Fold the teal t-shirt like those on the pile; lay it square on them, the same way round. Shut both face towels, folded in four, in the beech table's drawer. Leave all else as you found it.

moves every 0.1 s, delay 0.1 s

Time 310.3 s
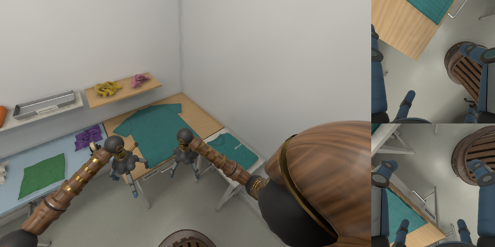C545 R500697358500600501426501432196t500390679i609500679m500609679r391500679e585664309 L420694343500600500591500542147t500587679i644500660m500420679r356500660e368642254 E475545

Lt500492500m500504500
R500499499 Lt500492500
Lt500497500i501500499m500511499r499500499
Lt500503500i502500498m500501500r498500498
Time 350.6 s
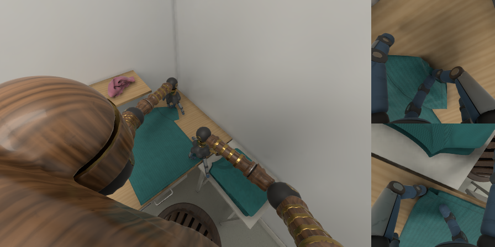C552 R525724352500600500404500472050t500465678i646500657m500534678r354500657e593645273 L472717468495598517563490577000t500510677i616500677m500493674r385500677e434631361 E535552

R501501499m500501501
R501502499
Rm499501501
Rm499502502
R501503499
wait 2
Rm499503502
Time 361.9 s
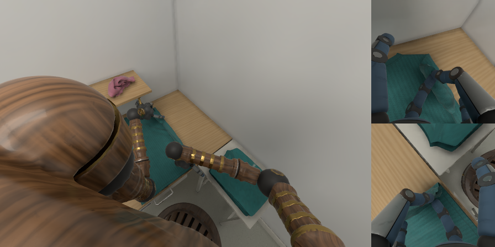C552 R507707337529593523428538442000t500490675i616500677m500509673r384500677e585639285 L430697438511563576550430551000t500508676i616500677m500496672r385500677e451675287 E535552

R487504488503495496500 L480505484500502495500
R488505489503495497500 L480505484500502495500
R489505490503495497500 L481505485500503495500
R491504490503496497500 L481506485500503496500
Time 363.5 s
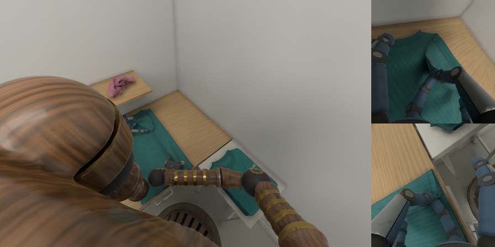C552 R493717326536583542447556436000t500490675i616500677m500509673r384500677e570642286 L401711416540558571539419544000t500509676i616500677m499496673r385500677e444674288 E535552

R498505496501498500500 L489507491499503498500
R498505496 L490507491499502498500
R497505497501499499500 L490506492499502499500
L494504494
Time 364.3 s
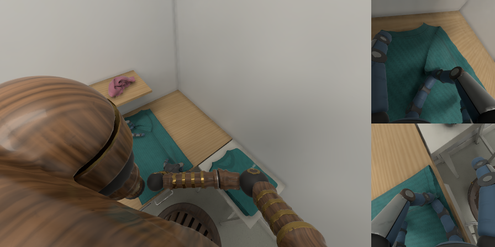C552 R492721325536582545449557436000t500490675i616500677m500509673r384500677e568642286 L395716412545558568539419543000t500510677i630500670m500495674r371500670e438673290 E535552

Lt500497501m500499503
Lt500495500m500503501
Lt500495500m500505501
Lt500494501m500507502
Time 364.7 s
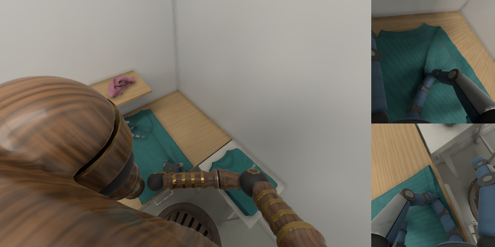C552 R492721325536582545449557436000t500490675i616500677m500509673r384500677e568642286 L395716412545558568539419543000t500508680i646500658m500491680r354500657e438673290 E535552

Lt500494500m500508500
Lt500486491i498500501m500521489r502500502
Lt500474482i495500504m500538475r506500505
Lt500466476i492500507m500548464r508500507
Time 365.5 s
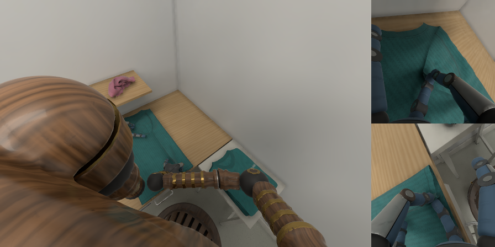C552 R492721325536582545449557436000t500490675i616500677m500509673r384500677e568642286 L395716412545558568539419543000t500506681i635500666m500494682r365500666e438673290 E535552

Lt500501498i499500500m500499497r498500499
Lt500501498i507500495m500498497r493500494
Lt500498497i512500491m500501496r490500492
Lt500497498i507500495m500504497r493500494
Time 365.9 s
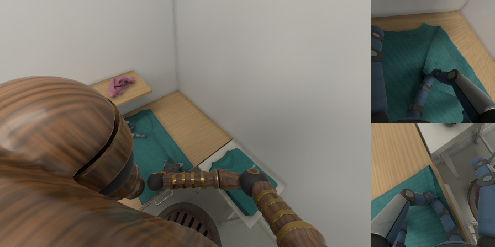C552 R492721325536582545449557436000t500490675i616500677m500509673r384500677e568642286 L395716412545558568539419543000t500508680i635500666m500491680r364500666e438673290 E535552

Lt500496498i500500499m500506496r495500496
Li496500503r500499500
Rm500474480 Li495500504r504500503
R500500498t500513491i499500500m500480486r501500500 Lt500498498i495500504r503500502
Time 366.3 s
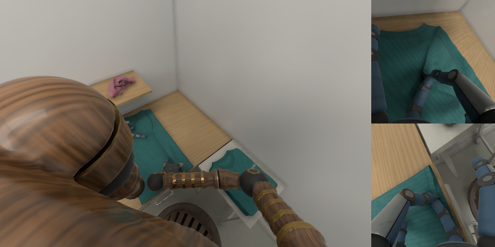C552 R492721325536582545449557436000t500490675i616500677m500509673r384500677e568642286 L395716412545558568539419543000t500507679i637500664m500491679r359500662e438673290 E535552

Rt500510494m500484490 Lr502500502
Rt500507495i504500498m500488492r496500498 Li497500502r503500502
R499500499t500499500i516500491m500499499r484500491 Lr505500503
Rt500492503i527500484m500509504r473500484 Lm500505497r503500502
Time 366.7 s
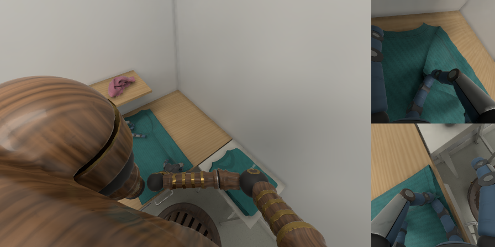C552 R492721325536582545449557436000t500489675i617500676m500509673r383500676e568642286 L395716412545558568539419543000t500507678i633500668m500492679r363500665e438673290 E535552

Rt500490504i521500487m500512506r479500487 Lr503500502
Rt500490504i515500489m500513506r485500489 Lt500498499r502500502
Rt500496502i508500493m500507503r492500493 Lr503500502
Rt500495500m500506500r494500495
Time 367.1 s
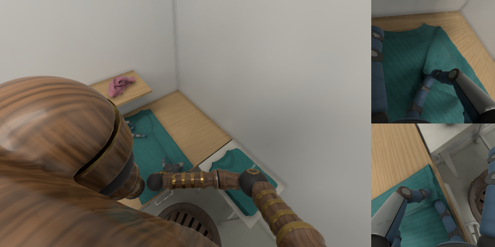C552 R492721325536582545449557436022t500479679i641500662m500520679r359500662e568642286 L395716412545558568539419543000t500508678i632500668m500492679r367500668e438673290 E535552

R500500498t500497500 Lr501500500
Rm500505500
Lm500504498
Rm501505502
hold
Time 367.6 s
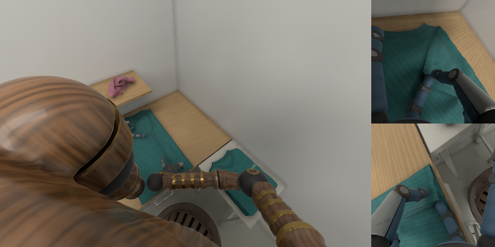C552 R491721325536582545449557436028t500475679i646500658m500523678r354500658e568642286 L395716412545558568539419543000t500508678i632500668m500491679r369500668e438673290 E535552

Rm501505502
Lm500504497
Rt500499500m501507502 Lt500499499
R501495499498500502500 L502496499500499502500t500500499i501500499m500502498r498500499
R502489500496501504500m501508503 L505493499499499504500t500503500i507500495m500499499r492500494
R504485502495502505500t500498500m500506502 L509491499498498506500t500510501i512500490m500491501r488500491
R504484502494502506500m499500500 L510489499497498507500t500510501i512500491m500492501r488500491
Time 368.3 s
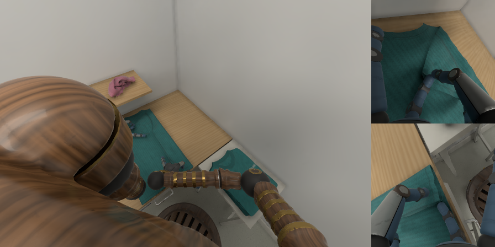C552 R492719325534584542447554434035t500475679i646500658m501529679r354500658e571642286 L397715412543559568541420544000t500509678i634500667m500491678r366500667e440674290 E535552

R504484502493502507500t500497500 L511489498497498507500t500509501i508500493m500490501
R504485502493502507500m500497499 L512490498497497507500t500504500m500496500r496500497
R504487502493502507500t500497500m500500499 L515491498497497508500t500506500m500493500
R505490502493502507500 L517492498497499510500t500503500m500497500
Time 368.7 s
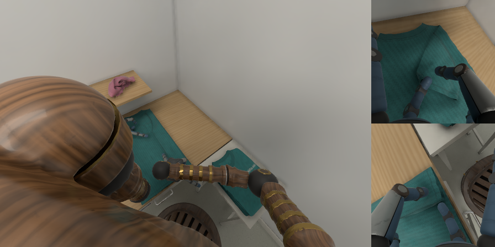C552 R493713326526591532440541431038t500472679i646500658m500529680r354500658e577641285 L401711411533567567547427549018t500519679i644500660m500482679r354500658e446675287 E535552

R506492503494503506500t500499500 L519492497496499511500t500506500i503500497m500493500
R507492502495503505500 L522492496495500511500t500502500i503500497m500497500
R508493502495503505500t500499500m500501500 L524492495494500511500t500506500i503500497m500493500
R509494502495503505500 L526493494494500512500t500502500i506500495m500497500
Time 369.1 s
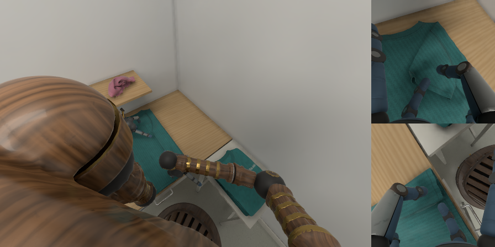C552 R495709327518596522434529430040t500470679i646500658m500530679r354500658e582641284 L408708410521575563557439554029t500525679i640500663m500476679r354500658e453676283 E535552

R510494502495503505500m500501500 L529494493494500512500t500505500m500495500
R511495502496504505500 L530494493495500512500t500501500m500498500
R510496502496504505500 L530495494495500512500t500504500m500496500
R510497501495503505500t500499500m500501500 L529496495494500512500
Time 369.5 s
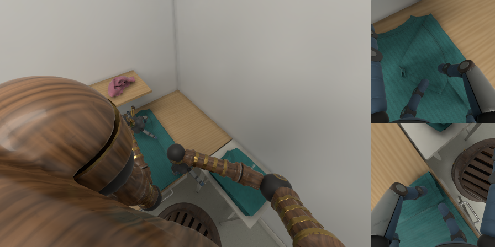C552 R499707328511598514429518432042t500469679i646500658m500531679r354500658e588642281 L420706408507583556567455559037t500529679i645500659m500472679r354500658e460676278 E535552

R510498502495503504500 L529498496492500509500m500497500
R510499502496503503500 L529498497490501506500
R510500501497503502500 L527498499489501504500
R509500500498503502500 L526499499488501502500
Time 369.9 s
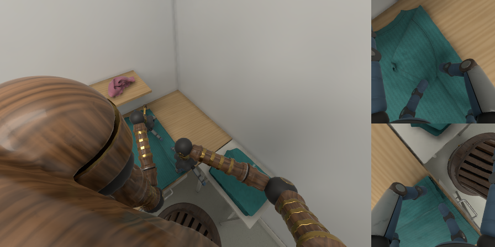C552 R503706330506600507425509435044t500468679i646500658m500531679r354500658e591643278 L432705406495589546573472563043t500531679i646500658m500469679r354500658e462676278 E535552

R508499500498503502500 L526499499488501502500
R508499500498502502500 L526498500489501501500
R509500501498502502500 L524498500490501501500
R509499501498503502500 L522498500490501501500
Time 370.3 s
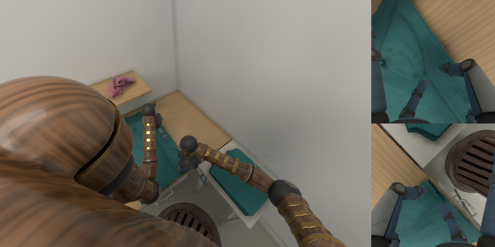C552 R506706330503600503422504438044t500468679i646500658m500532679r354500658e594644275 L444706406492595530574486566043t500531679i646500658m500469679r354500658e456675287 E535552

R507499500 L522498501491501501500
R506499500499502501500 L520498501491500501500
R505499499 L513499500494500500500
hold
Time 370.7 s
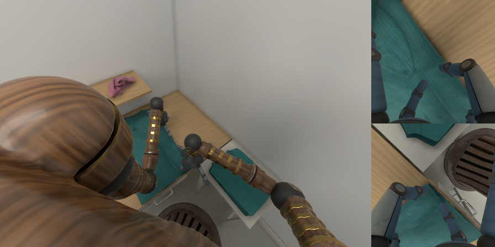C552 R509706330500600501420501440044t500468679i646500658m500532679r354500658e596644274 L453706406489598516575497566043t500531679i646500658m500468679r354500658e452674297 E535552

hold
R500499499500500500500
R500500499 B495501504
B485503513
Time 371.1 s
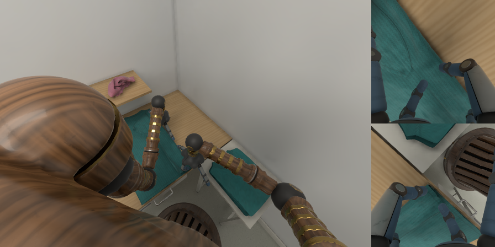C552 R510706330500600501420500441044t500468679i646500658m500532679r354500658e597645273 L454706406490598514575498566043t500531679i646500658m500468679r354500658e451673299 E535552

L499498498500500500500 B472506525
B459508536
B449510544
B443511549
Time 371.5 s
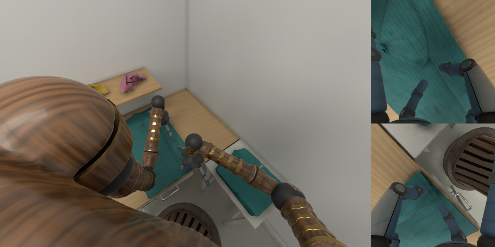C552 R509706329500600500420500441044t500468679i646500658m500532679r354500658e595645272 L452705404489598514575499566043t500531679i646500658m500469679r354500658e449673297 E535552

B440511552
B441510552
B446510548
B454509542
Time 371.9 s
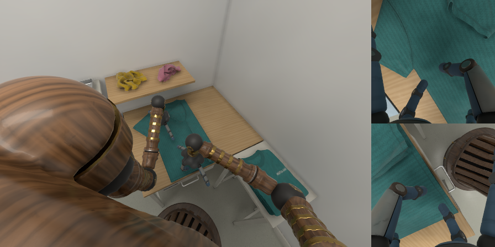C552 R510706330500600500420501441044t500468679i646500658m500532679r354500658e598645273 L454705405490599514575498566043t500531679i646500658m500468679r354500658e452673299 E535552

B464507533
B476505523
B489502511
hold
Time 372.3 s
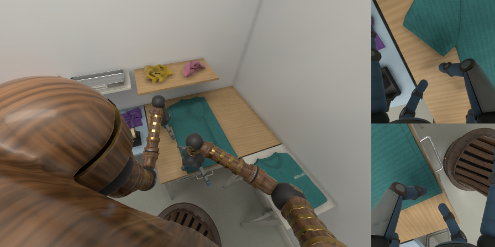C552 R511706331501600501420501441044t500468679i646500658m500532679r354500658e599645274 L455705407490599514575498566043t500531679i646500658m500468679r354500658e453673300 E535552

hold
hold
hold
hold
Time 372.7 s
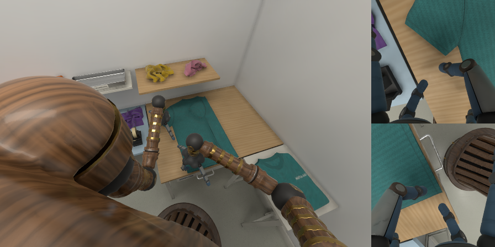C552 R510707330500600500419500441044t500468679i646500658m500532679r354500658e596644273 L454706406490598514575499566043t500531679i646500658m500468679r354500658e450673298 E535552

hold
hold
hold
R499502499 L504501502
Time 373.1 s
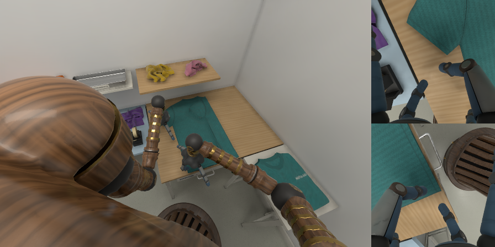C552 R510706330500600501420501441044t500468679i646500658m500532679r354500658e597645273 L454705406490598514575498566043t500531679i646500658m500468679r354500658e451673299 E535552

R497503499 L506504504500499500500
R497504499 L508505506500498500500
R497505500 L508505507
R497507499 L508506508500499500500
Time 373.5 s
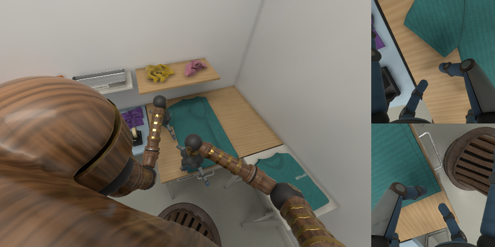C552 R509708331500600500420500441044t500468679i646500658m500532679r354500658e596645273 L456707408490599514574499568043t500531679i646500658m500468679r354500658e451673301 E535552

R497507499 L509507509500498499500
R497508499 L508508509500498499500
R497508500500499500500 L506508509500498500500
R498508499 L506509509500498500500
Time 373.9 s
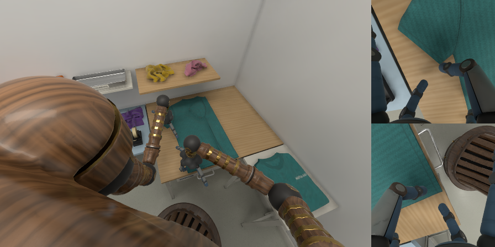C552 R508711331500600500420500441044t500468679i646500658m500532679r354500658e594646273 L460711412490599513572499569043t500531679i646500658m500468679r354500658e450672305 E535552

R499509499 L505509510
R499509499 L503509510500498500500
R499509499 L502508509500498499500
R500509499 L501508509499498499500
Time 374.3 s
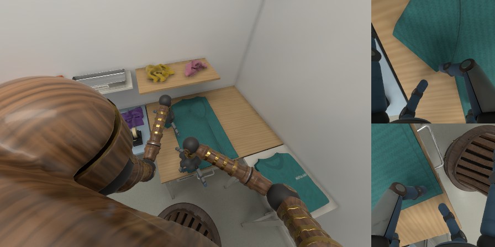C552 R507715331500600500420500440044t500468679i646500658m500532679r354500658e593646273 L462716417489599511570500572043t500531679i646500658m500468679r354500658e449670309 E535552

R501509499 L500508509499499499500
R501508499 L499508508499499499500
R500508498 L499507508499499499500
R500508498 L499507507499499499500
